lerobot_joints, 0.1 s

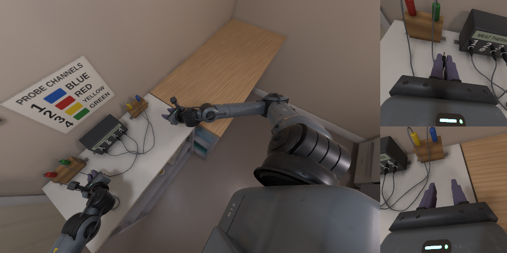R joints 6 58 -32 123 -10 -54 -109, 525 -288 110, 81 -1 -59, -1 -100 0, 38. L joints 73 43 -110 104 -2 -59 -75, 610 168 77, 85 -1 -53, -1 -100 0, 11. Torso joints 569. Base. Camera 196 -51 722, 26 -36 -90, -81 -58 0
{"right_j1.pos": 6.4, "right_j2.pos": 58.3, "right_j3.pos": -31.5, "right_j4.pos": 123.3, "right_j5.pos": -9.9, "right_j6.pos": -54.2, "right_j7.pos": -108.6, "right_grip.pos": 40, "left_j1.pos": 72.8, "left_j2.pos": 42.9, "left_j3.pos": -110.0, "left_j4.pos": 104.2, "left_j5.pos": -1.6, "left_j6.pos": -58.7, "left_j7.pos": -74.5, "left_grip.pos": 12, "t1.pos": 569.4, "forward.pos": 0.0, "left.pos": 0.0, "turn_left.pos": 0.0}

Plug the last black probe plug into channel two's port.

{"right_j1.pos": 6.4, "right_j2.pos": 58.3, "right_j3.pos": -31.5, "right_j4.pos": 123.3, "right_j5.pos": -10.0, "right_j6.pos": -54.1, "right_j7.pos": -108.6, "right_grip.pos": 40, "left_j1.pos": 70.1, "left_j2.pos": 36.1, "left_j3.pos": -105.8, "left_j4.pos": 101.7, "left_j5.pos": -5.8, "left_j6.pos": -63.3, "left_j7.pos": -72.4, "left_grip.pos": 0, "t1.pos": 569.4, "forward.pos": 0.0, "left.pos": 0.0, "turn_left.pos": 0.0}
